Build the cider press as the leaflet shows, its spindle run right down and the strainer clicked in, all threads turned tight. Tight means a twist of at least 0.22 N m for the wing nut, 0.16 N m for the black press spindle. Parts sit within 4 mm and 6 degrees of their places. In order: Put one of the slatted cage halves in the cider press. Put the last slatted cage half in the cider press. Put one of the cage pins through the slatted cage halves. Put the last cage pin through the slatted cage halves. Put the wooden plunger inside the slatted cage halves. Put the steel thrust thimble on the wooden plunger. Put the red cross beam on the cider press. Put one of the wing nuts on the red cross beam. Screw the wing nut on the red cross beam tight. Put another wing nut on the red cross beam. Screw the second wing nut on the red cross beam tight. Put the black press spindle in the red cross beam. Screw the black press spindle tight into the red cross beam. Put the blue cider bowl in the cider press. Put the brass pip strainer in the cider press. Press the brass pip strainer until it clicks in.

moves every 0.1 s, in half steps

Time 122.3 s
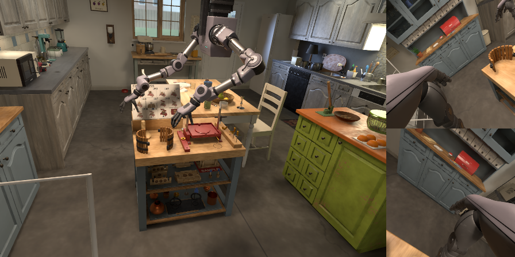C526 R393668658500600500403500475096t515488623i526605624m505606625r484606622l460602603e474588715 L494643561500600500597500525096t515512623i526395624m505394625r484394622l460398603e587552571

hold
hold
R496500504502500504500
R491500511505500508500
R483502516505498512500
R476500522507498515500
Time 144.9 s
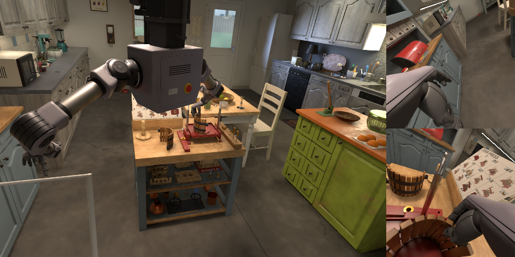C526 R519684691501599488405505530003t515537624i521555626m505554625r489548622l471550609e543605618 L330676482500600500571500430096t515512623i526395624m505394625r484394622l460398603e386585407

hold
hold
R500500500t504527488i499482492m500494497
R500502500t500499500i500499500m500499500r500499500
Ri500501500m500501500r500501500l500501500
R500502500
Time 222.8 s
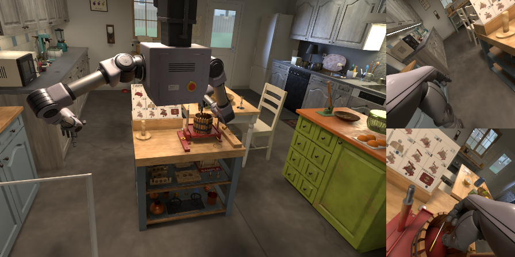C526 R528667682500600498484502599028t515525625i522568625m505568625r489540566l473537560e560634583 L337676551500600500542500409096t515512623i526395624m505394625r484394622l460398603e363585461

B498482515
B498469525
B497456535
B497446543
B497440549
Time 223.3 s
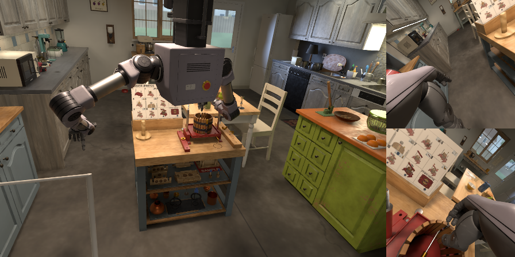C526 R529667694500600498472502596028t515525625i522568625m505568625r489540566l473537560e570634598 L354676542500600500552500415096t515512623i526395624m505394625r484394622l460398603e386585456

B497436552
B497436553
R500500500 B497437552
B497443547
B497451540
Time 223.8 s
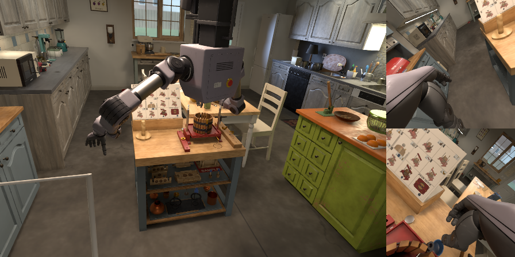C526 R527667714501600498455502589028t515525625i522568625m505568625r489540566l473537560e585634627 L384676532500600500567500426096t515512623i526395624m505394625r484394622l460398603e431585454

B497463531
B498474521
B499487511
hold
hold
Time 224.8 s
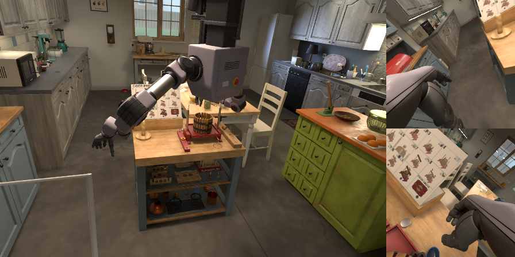C526 R525667719501600498450502587028t515525625i522568625m505568625r489540566l473537560e589634638 L392676530500600500571500430096t515512623i526395624m505394625r484394622l460398603e447585455

R504502482502480498500
R511504463503462494500
R515506442507442491500
R517508426511426489500
R520508416513416489500
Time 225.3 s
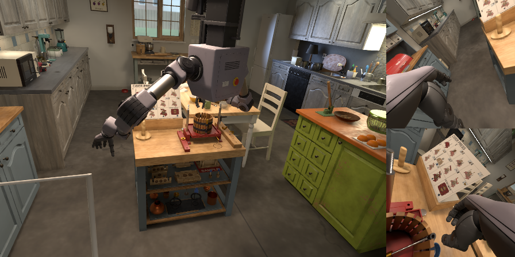C526 R529668705507599507416502554028t515525625i522568625m505568625r489540566l473537560e602630635 L392676530500600500571500430096t515512623i526395624m505394625r484394622l460398603e447585455

R522506410513412489500
R522506410511414491500
R521506422508426495500
R518504434506438497500
R512502455504458498500
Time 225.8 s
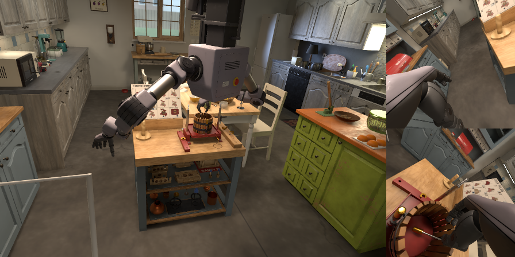C526 R534670685504598522401506491028t515525625i522568625m505568625r489540566l473537560e621618634 L392676530500600500571500430096t515512623i526395624m505394625r484394622l460398603e447585455

R507502469502474500500
R505502484500486500500
R503500492500492500500
R500500498500496500500
hold
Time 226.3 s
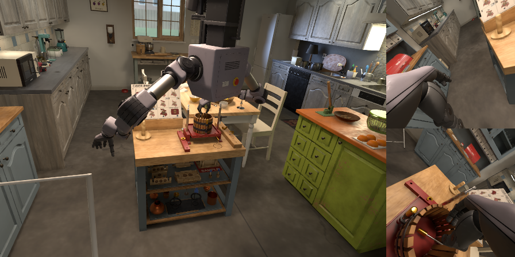C526 R534670682502597523402507481028t515525625i522568625m505568625r489540566l473537560e624615635 L392676530500600500571500430096t515512623i526395624m505394625r484394622l460398603e447585455

R500500500
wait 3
R500506500
R500514500
R500530500498500500500
R502542498498500498500
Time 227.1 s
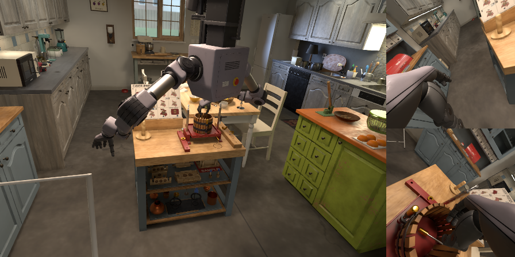C526 R534673682502597522402506481028t515525625i522568625m505568625r489540566l473537560e623618633 L392676530500600500571500430096t515512623i526395624m505394625r484394622l460398603e447585455

R502552498498500498500
R502558498498500498500
R500558500
R500556500
R500550498
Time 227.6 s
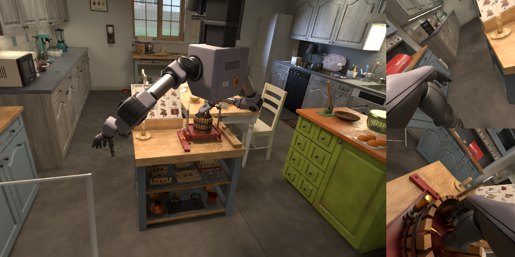C526 R535688682503598521402507480028t515525625i522568625m505568625r489540566l473537560e614627624 L392676530500600500571500430096t515512623i526395624m505394625r484394622l460398603e447585455

R500546498
R500538500498500500500
R500530502
R500522502
R500514500
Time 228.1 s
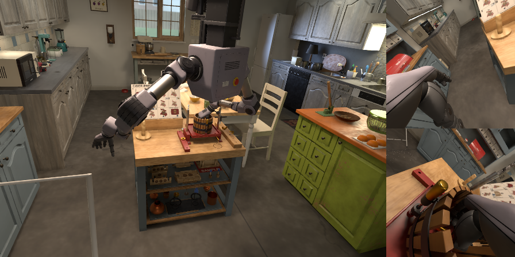C526 R535697682503598520402507480028t515525625i522568625m505568625r489540566l473537560e609631621 L392676530500600500571500430096t515512623i526395624m505394625r484394622l460398603e447585455

hold
R500502500
hold
hold
hold
R500502500
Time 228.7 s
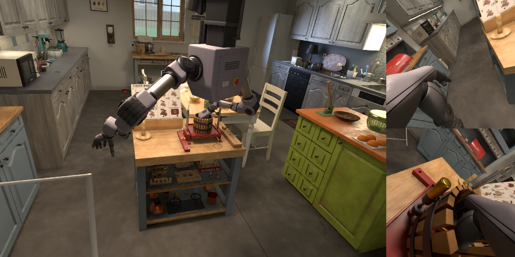C526 R535698682503598520402507480028t515525625i522568625m505568625r489540566l473537560e609632621 L392676530500600500571500430096t515512623i526395624m505394625r484394622l460398603e447585455

R500506500
R500512500
R500516498
R500516498502500500500
R500516498
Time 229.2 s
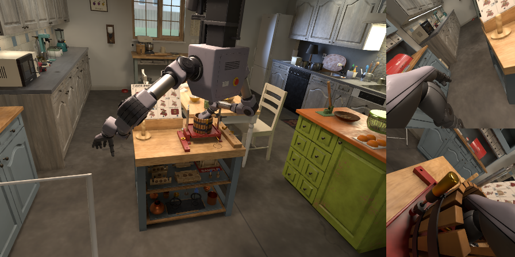C526 R535702682503598521402507480028t515525625i522568625m505568625r489540566l473537560e607633620 L392676530500600500571500430096t515512623i526395624m505394625r484394622l460398603e447585455

R500516500
R500512500
R500506500
hold
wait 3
Rt500505500i500496500m500497500
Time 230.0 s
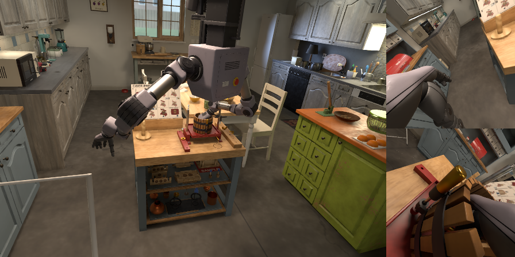C526 R535704681503598521402507480028t515525625i522568625m505568625r489540566l473537560e606634619 L392676530500600500571500430096t515512623i526395624m505394625r484394622l460398603e447585455

Rt500507500i499495500m500495500
Ri499494500m500495500
Rt500506500i499494500m500495500
Rt500505500i499494500m500495500
Rt500505500i499494500m500495500
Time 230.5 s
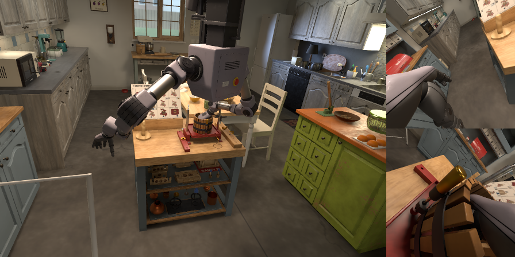C526 R535704681503598521402507480012t515533625i522560626m505561626r489540566l473537560e606634619 L392676530500600500571500430096t515512623i526395624m505394625r484394622l460398603e447585455

R500502500t501506498i500497499m500498499
Rt502515495i500494497m500495497r500500497l500501498
Rt503523491i499490496m500491496l500500497
Rt503524490i499488495m500490495r500500497
R500500500t503523491i499487496m500489495r500500497l500500498
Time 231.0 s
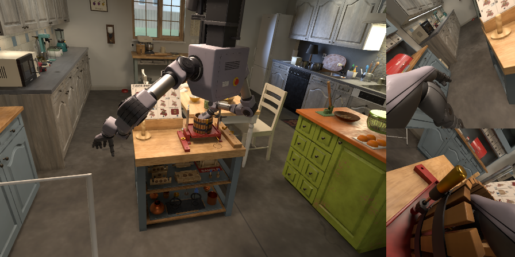C526 R535704681503598521402507480009t515536624i522559625m505560625r489540563l473537557e606634619 L392676530500600500571500430096t515512623i526395624m505394625r484394622l460398603e447585455

R500498500i499487495r500500497l500500498
R502494498498498498500r500500497l500500498
R502488498494498497500r500500497l500500498
R502482498490496497500
R504478496488496497500r500501497l500501498
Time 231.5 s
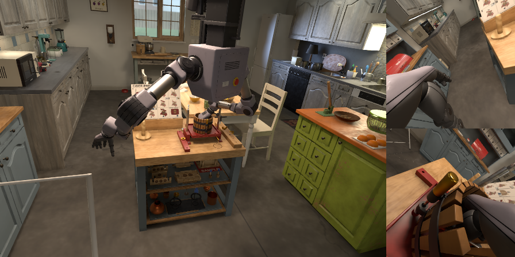C526 R535701681505599515403508478009t514535624i522559625m505560625r489540558l473538554e606633621 L392676530500600500571500430096t515512623i526395624m505394625r484394622l460398603e447585455

R503478494488498497500
R501482494488500497500
R500488496490500497500r500501499l500501498
R500492498494502499500
R500496498496502500500
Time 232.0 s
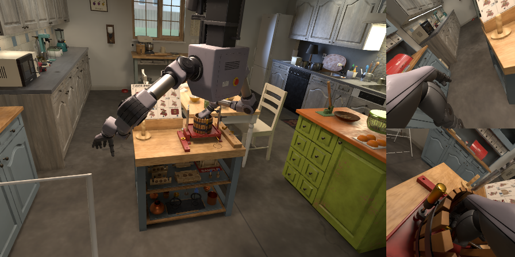C526 R536698679507600507403508478009t514535624i522559625m505560625r488542556l472539551e608631625 L392676530500600500571500430096t515512623i526395624m505394625r484394622l460398603e447585455

R502498498498500500500
hold
hold
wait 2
R500496498498500498500
R500492498494500499500
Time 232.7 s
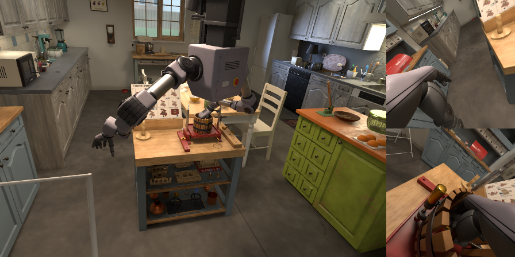C526 R536697679507600506403508477009t514535624i522559625m505560625r488542556l472539551e608631625 L392676530500600500571500430096t515512623i526395624m505394625r484394622l460398603e447585455

R500486498488500497500
R504480496482498496500
R503472494476498496500
R501468494472500497500
R500466496469502495500
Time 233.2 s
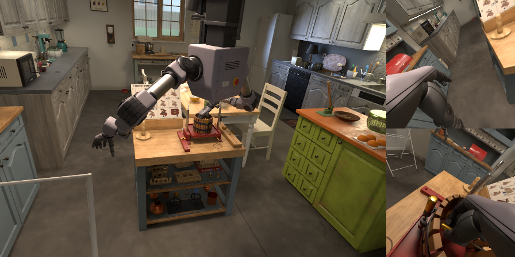C526 R536691676510599488403507475009t514535624i522559625m505560625r488542556l472539551e608628633 L392676530500600500571500430096t515512623i526395624m505394625r484394622l460398603e447585455

R500464498467502493500
R498460502465502491500
R498456504467500489500
R497450506469500491500
R497442506469500491500
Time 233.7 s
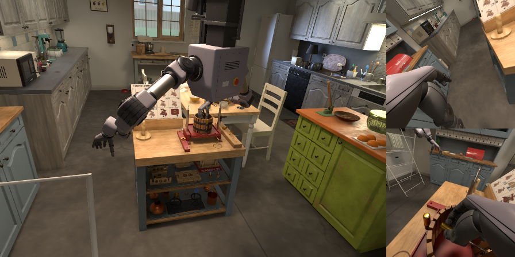C526 R536680676517590460404507474009t514535624i522559625m505560625r488542556l472539551e603625644 L392676530500600500571500430096t515512623i526395624m505394625r484394622l460398603e447585455

R499434506473500492500
R499426506481500494500
R502426502492498497500
R506426499502494496500
R512444497517488492500
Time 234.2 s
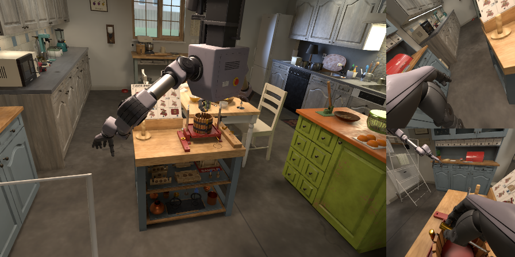C526 R537661676523583449405509471009t514535624i522559625m505560625r488542556l472539551e605618653 L392676530500600500571500430096t515512623i526395624m505394625r484394622l460398603e447585455

R515464493533480491500
R523490488545474488500
R529510487551474487500
R531520485551478487500
R533520485549482487500
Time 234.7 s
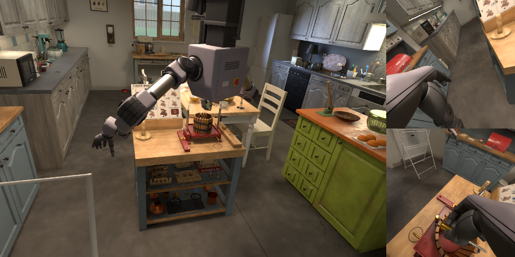C526 R544659675539592491414533461009t514535624i522559625m505560625r488542556l472539551e612618648 L392676530500600500571500430096t515512623i526395624m505394625r484394622l460398603e447585455

R533520485545488488500
R537520485543492488500
R537518485539498488500
R539514484537504489500
R541512482533508489500
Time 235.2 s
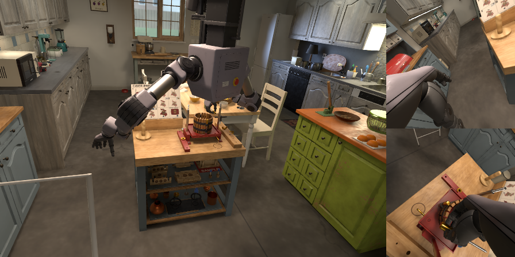C526 R554664673548583527420554474009t514535624i522559625m505560625r488542556l472539551e613628625 L392676530500600500571500430096t515512623i526395624m505394625r484394622l460398603e447585455

R543512482533508487500
R547514482531508483500
R548514477530508479500
R550514477527504471500
R552516477523500464500
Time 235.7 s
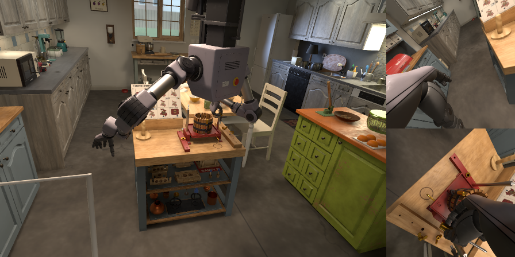C526 R567666668562564544430571496009t514535624i522559625m505560625r488542556l472539551e605635595 L392676530500600500571500430096t515512623i526395624m505394625r484394622l460398603e447585455

R550518475518494454500
R552520475513488445500
R548522475506482437500
R546524480500476434500
R547526482493472428500
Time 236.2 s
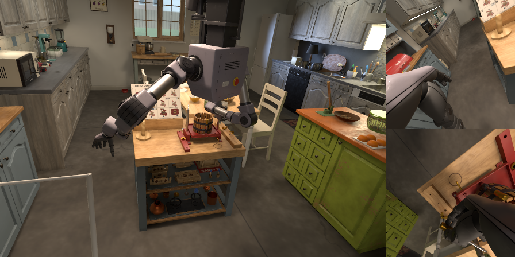C526 R581669663578524558472596498009t514535624i522559625m505560625r488542556l472539551e593634575 L392676530500600500571500430096t515512623i526395624m505394625r484394622l460398603e447585455

R543526484489470429500
R541526486487468429500
R539524486485466429500
R537522487484466431500
R537520487482466431500
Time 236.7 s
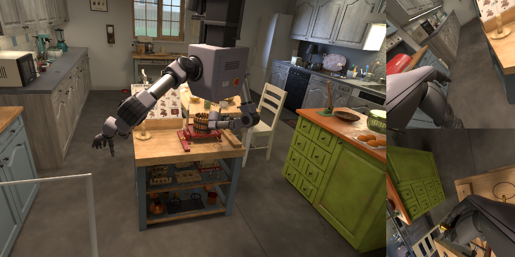C526 R590674660560486579538592488009t514535624i522559625m505560625r488542556l472539551e595632570 L392676530500600500571500430096t515512623i526395624m505394625r484394622l460398603e447585455

R537518487480464434500
R535516489480464434500
R535518489482464433500
R533518489482464433500
R533520489482464435500
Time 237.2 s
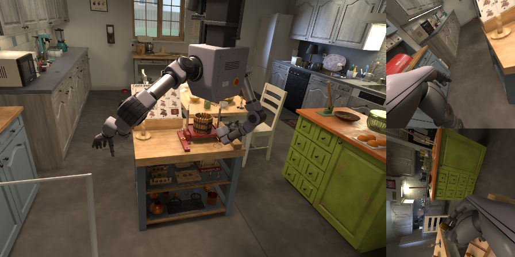C526 R598678657518477596587550496009t514535624i522559625m505560625r488542556l472539551e605628571 L392676530500600500571500430096t515512623i526395624m505394625r484394622l460398603e447585455

R533522491484462435500
R530524493487466443500
R524526494490470453500
R516526495491478467500
R512524497494486478500
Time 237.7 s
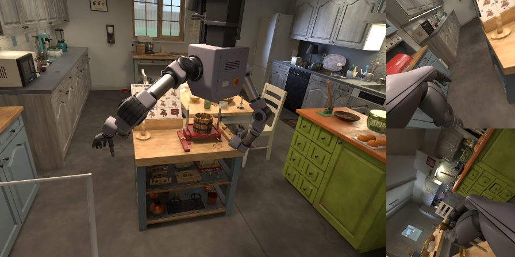C526 R603685655480489597598505520009t514535624i522559625m505560625r488542556l472539551e613625576 L392676530500600500571500430096t515512623i526395624m505394625r484394622l460398603e447585455

R506520499
R502514502500498496500
R498508500
hold
hold
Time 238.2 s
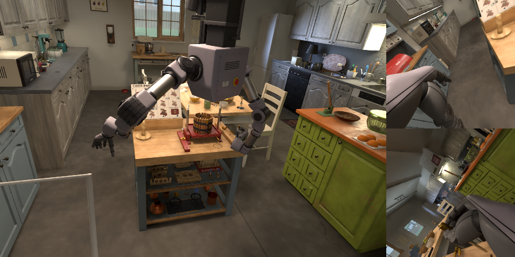C526 R604689655477491597597500523009t514535624i522559625m505560625r488542556l472539551e612627578 L392676530500600500571500430096t515512623i526395624m505394625r484394622l460398603e447585455

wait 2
R500502500
R500504500502500502500
R500504498t505523491r500501500l500501500
R500506498504500504500
R500508498
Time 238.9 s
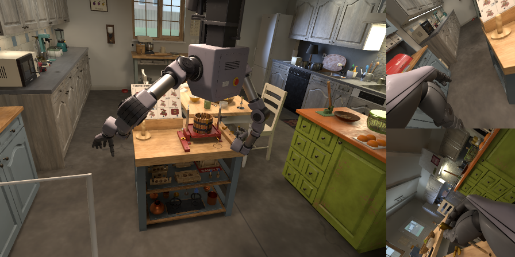C526 R604690654477489597597501523009t515535624i522559625m505560625r488543556l472540551e611627579 L392676530500600500571500430096t515512623i526395624m505394625r484394622l460398603e447585455

R500510498504500502500
R502508498502500502500
R500508500
hold
R500502500
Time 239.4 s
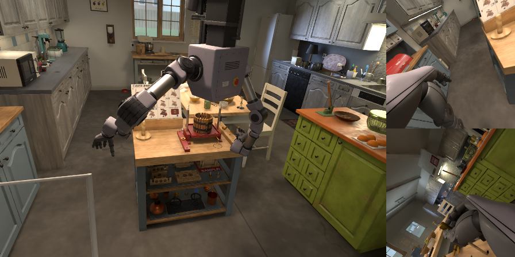C526 R604692654477487596597502523009t515535624i522559625m505560625r488543556l472540551e609629580 L392676530500600500571500430096t515512623i526395624m505394625r484394622l460398603e447585455

hold
hold
Rt502523491
hold
hold
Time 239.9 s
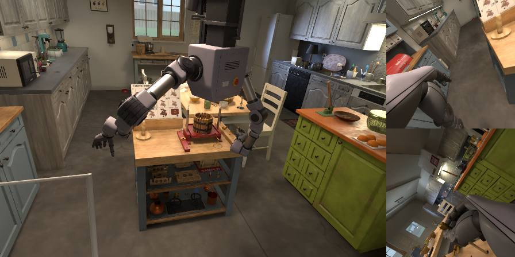C526 R604692654477487597597502523009t515535624i522559625m505560625r488543556l472540551e609629580 L392676530500600500571500430096t515512623i526395624m505394625r484394622l460398603e447585455

hold
R500500502502500498500
R500500502502500496500
R500500502501500494500
R500500500501500494500
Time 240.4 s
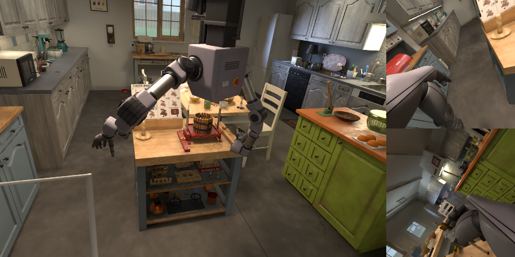C526 R604692654477487596597499523009t515535624i522559625m505560625r488543556l472540551e609630581 L392676530500600500571500430096t515512623i526395624m505394625r484394622l460398603e447585455

R500500500502500496500
R500500500502500498500
hold
hold
R498500500
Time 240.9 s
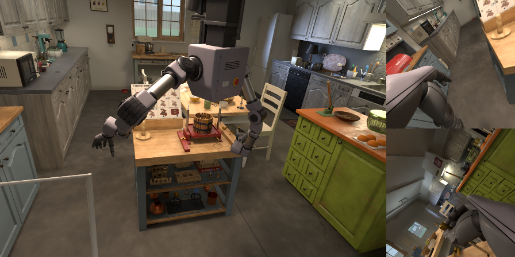C526 R604692654476486596597497523009t515535624i522559625m505560625r488543556l472540551e608630581 L392676530500600500571500430096t515512623i526395624m505394625r484394622l460398603e447585455

hold
R498500498
R498500498
R498502498
R498504500
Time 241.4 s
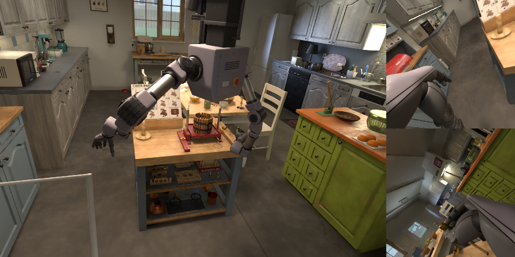C526 R603692654477486596597497523009t515535624i522559625m505560625r488543556l472540551e608630581 L392676530500600500571500430096t515512623i526395624m505394625r484394622l460398603e447585455

hold
R500502500
R500502500
R500502500
hold
hold
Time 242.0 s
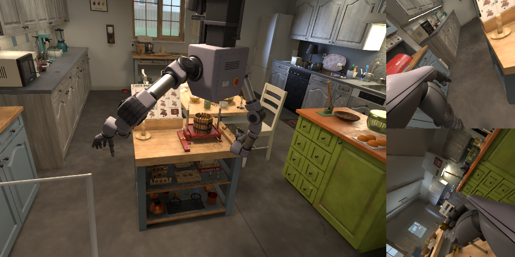C526 R603693654477486596597497523009t515535624i522559625m505560625r488543556l472540551e607631582 L392676530500600500571500430096t515512623i526395624m505394625r484394622l460398603e447585455

hold
R502502500
R502504500498500502500
R504508502
R504514502498500502500
R502520502
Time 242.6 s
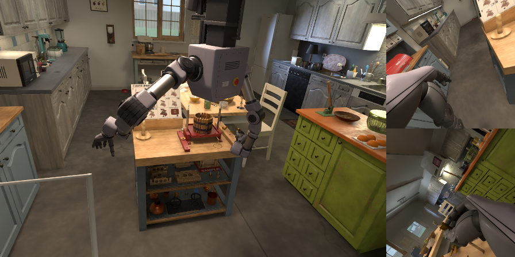C526 R604695654477487596597499523009t515535624i522559625m505560625r488543556l472540551e606632582 L392676530500600500571500430096t515512623i526395624m505394625r484394622l460398603e447585455

R500524500500500502500
R500524500
R498520500
R498514500
R500508500
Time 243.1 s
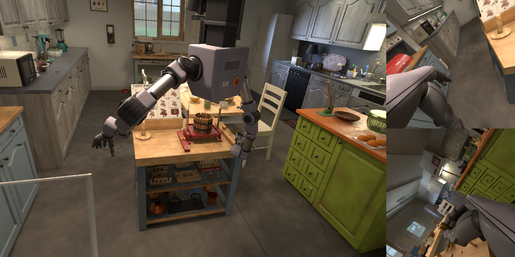C526 R604700654477487596597499523009t515535624i522559625m505560625r488543556l472540551e601635587 L392676530500600500571500430096t515512623i526395624m505394625r484394622l460398603e447585455

hold
hold
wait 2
R500502500t502512496i500494498m500495498
Rt500501500i500499500m500499500
Rt500499500i500501500m500501500
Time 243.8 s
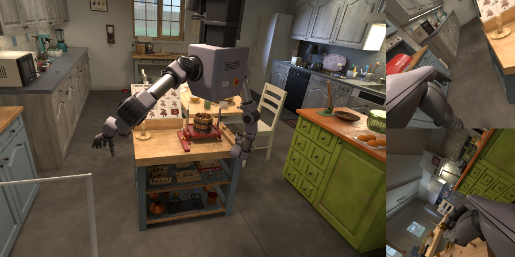C526 R604701654477487596597499523011t515534625i522560626m505560625r488543556l472540551e600635587 L392676530500600500571500430096t515512623i526395624m505394625r484394622l460398603e447585455

hold
Rt500500499i500501500m500501500
Ri500501500m500501500
Rt500495500i500505500m500505500
Rt500491500i501508500m500508500r500498504l500499504
Rr500497506l501497505
